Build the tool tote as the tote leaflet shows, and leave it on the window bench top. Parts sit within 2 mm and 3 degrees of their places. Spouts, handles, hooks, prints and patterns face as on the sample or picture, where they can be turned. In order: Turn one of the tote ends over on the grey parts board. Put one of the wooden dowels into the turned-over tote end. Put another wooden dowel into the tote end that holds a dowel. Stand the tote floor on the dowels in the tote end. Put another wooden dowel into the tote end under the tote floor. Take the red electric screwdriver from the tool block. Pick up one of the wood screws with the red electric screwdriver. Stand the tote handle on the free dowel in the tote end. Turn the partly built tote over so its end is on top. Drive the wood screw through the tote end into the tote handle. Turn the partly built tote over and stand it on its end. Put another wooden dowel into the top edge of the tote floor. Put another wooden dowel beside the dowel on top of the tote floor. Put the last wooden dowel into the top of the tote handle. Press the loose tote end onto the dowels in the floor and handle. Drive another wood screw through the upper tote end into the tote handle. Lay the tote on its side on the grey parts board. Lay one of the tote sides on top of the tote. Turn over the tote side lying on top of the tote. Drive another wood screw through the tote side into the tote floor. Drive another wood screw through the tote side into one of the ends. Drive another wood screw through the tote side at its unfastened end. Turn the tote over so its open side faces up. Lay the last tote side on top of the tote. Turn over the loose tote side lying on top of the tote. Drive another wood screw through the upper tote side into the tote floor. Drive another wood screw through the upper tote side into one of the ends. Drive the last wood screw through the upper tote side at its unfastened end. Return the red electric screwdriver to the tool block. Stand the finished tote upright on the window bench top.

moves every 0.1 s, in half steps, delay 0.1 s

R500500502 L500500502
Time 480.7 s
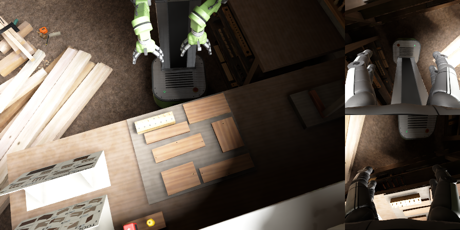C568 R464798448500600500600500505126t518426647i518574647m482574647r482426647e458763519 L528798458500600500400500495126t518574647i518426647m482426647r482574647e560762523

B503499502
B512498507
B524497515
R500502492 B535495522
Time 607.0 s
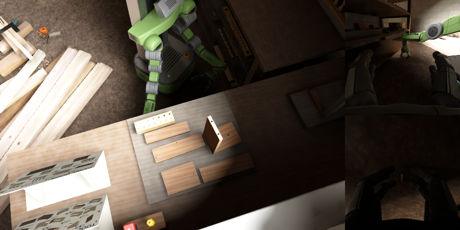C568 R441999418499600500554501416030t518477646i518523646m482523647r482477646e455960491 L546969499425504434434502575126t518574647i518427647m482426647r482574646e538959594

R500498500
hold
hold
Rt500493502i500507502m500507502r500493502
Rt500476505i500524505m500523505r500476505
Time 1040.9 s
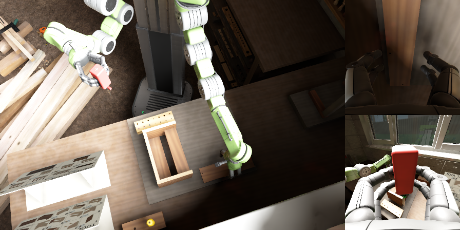C568 R430722376572516432432500427034t518478644i518529647m482529647r482478644e411774456 L565831314500600500470500595090t518553646i518447646m482447647r482553646e539765387

Ri501445467m501446467r501549465 L498498502
Ri501445467m501446467r501549465
Ri501445467m501446468r501549465
Ri501445467m501446468r501549465
Ri501445467m501446468r501549465
Ri501445467m501446467r501549465
Ri501445467m501446467r501549465
Ri501445467m501446468r501549465
Ri501445467m501446468r501549465 L498502500
Ri501445467m501446468r501549465 L498510498
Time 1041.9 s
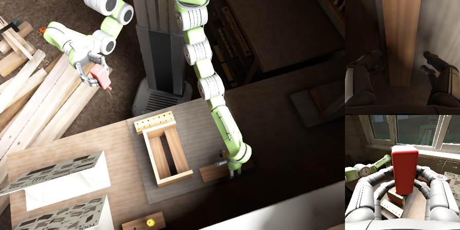C568 R430722376572516432432500427034t518478644i518529647m482529647r482478644e411774456 L565831314500600500470500595090t518553646i518447646m482447647r482553646e539765387

Ri501445467m501446468r501549465 L498520496
Ri501445467m501446468r501549465 L496526496
Ri501445467m501446468r501549465 L496528498500502498500
Ri501445467m501446468r501549465 L498524500
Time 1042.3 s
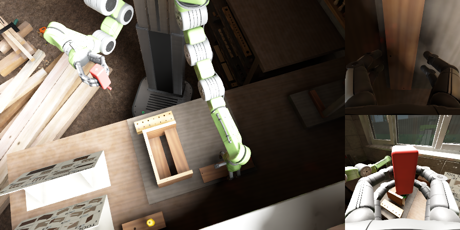C568 R430722376572516432432500427034t518478644i518529647m482529647r482478644e411774456 L565836312500600500470500595090t518553646i518447646m482447647r482553646e539764385

Ri501445467m501446468r501549465 L498518502
Ri501445467m501446468r501549465 L498510502
Ri501445467m501446468r501549465
Ri501445467m501446468r501549465
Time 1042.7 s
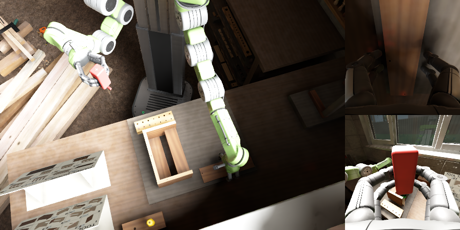C568 R430722376572516432432500427034t518478644i518529647m482529647r482478644e411774456 L564840312500600500471500596090t518553646i518447646m482447647r482553646e539765384

Ri501445467m501446468r501549465
Ri501445467m501446468r501549465
Ri501445467m501446468r501549465 Lt500494500i500503500m500503500r500496500
Ri501445467m501446468r501549465 Lt500492500i500505500m500505500r500494500
Ri501445467m501446468r501549465 Li500505500m500505500
Ri501445467m501446468r501549465 Lt500498500i500505500m500505500r500494500
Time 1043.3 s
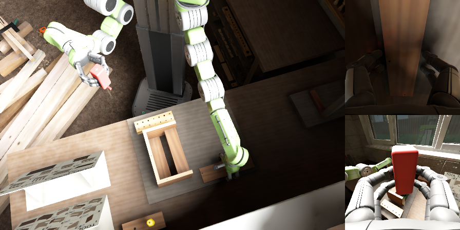C568 R430722376572516432432500427034t518478644i518529647m482529647r482478644e411774456 L564840312501600500471500596086t518550646i518448646m482448646r482551646e539765384

Ri501445467m501446468r501549465 Li500505500m500505500r500494500
Ri502445467m502446468r501549465 Li500505500m500505500r500494500
Ri502445467m502446468r501549465 Lt500499500i500505500m500505500r500495500
Ri502445467m502446468r501549465 Lt500497500i500501500m500505500r500500501
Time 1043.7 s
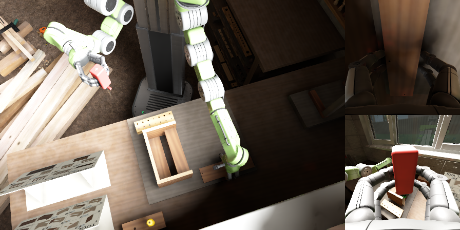C568 R430722376572516432432500427034t518478644i518529647m482529647r482478644e411774456 L564840312501600500471500596076t518546647i518454646m482454646r482545646e539765384

Ri502445467m502446468r501549465 Lt500496500m500500501
Ri502445467m502446468r501549465 Lt500495500
Ri502445467m502446468r501549465 Lt500492500i500513499m500513499r500486499
Ri502445467m502446468r501549465 Lt500475496i500538492m500539491r500463491
Ri502445467m502446468r501549465 Lt500461488i500557477m500558476r500445477
Ri502445467m502446468r501549465 Lt500457485i500560473m500560472r500441473
Ri502445467m502446468r501549465 Lr500441473
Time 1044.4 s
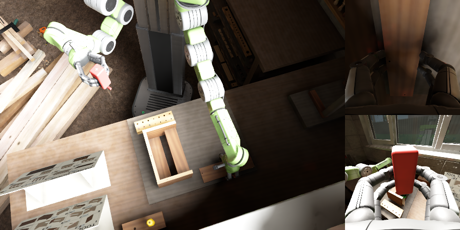C568 R430722376572516432432500427034t518478644i518529647m482529647r482478644e411774456 L564840312500600500471500596068t518542646i518458646m482458647r482542647e539765384

Ri502445467m502446468r501549465 L500486504
Ri502445467m502446468r501549465 L498472504
Ri502445467m502446468r501549465 L490452510500504502500
Ri502445468m502446468r501549465 L480430518500512504500
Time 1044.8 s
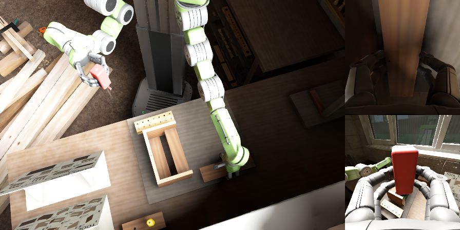C568 R430722376572516432432500427034t518478644i518529647m482529647r482478644e411774456 L565838312500600500471500596068t518541646i518458646m482458647r482542646e539765385

Ri502445468m502446468r501549465 L463416533500522508500
Ri502445467m502446468r501549465 L447406541500532510500
Ri502445467m502446468r501549465 L433404545498540512500
Ri502445467m502446468r501549465 L425404541498544512500
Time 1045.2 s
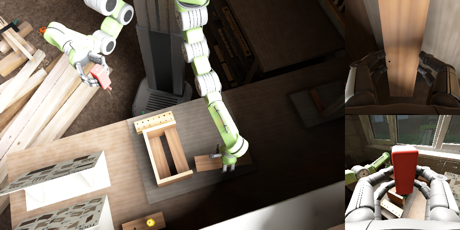C568 R430722376572516433432500427034t518478644i518529647m482529647r482478644e411774456 L556820319495600499489500599068t518541646i518458646m482458647r482542646e536766391

Ri502445467m502446468r501549465 L417410533498546512500
Ri502445467m502446468r501549465 L410414520498550512500e472466510
Ri502445467m502446468r501549465e498504494 L402420510496552512500e468454503
Ri502445467m502446468r501549465 L396428502494554510500
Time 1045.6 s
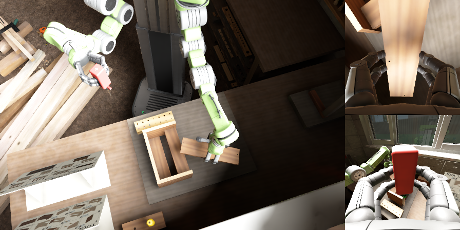C568 R430722376572516433432500427034t518478644i518529647m482529647r482478644e411774456 L540804324488599499518503598068t518541646i518458646m482458647r482542646e530761397

Ri502445467m502446468r501549465 L388442496494554506500
Ri502445467m502446468r501549465 L382454488494556504500
Ri502445467m502446468r501549465 L378468482492556500500
Ri502445467m502446468r501549465 L378486482492556496500
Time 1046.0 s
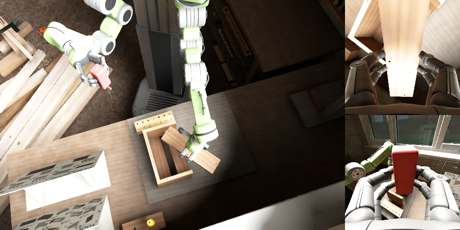C568 R430722376572516432432500427034t518478644i518529647m482529647r482478644e410774456 L517791323484599500555509583068t518541646i518458646m482458647r482542646e522753396

Ri502445467m502446468r501549465 L380508486492556492500
Ri502445467m502446468r501549465e498502498 L386522492492554488500e438502489
Ri502445468m502446468r501549465 L404532502492546486500
Ri502445468m502446468r501549465 L426536511494538486500
